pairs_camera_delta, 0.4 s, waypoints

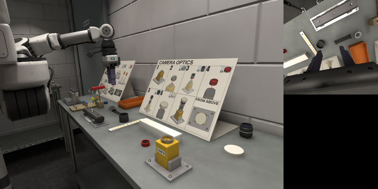R -141 -60 801, 6 97 22, -40 -18 90, 51. Base. Camera 289, -6 -97 -22

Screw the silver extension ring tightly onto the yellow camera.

position x=-27 y=+20 z=+115 rotation rx=-1.9 ry=-41.4 rz=-9.5 | base forward=+0 left=+0 turn_left=+0.0
